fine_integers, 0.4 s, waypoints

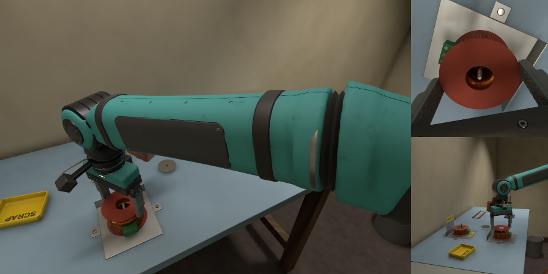R 543 275 67, 0 0 -100, 83 56 -1, 95. Camera 146 277 506, 71 -40 -58, -49 -87 0
54301,27509,6734,-14777,-27692,70,9509

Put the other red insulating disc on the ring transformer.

54313,27436,4986,-14784,-27710,19,11000
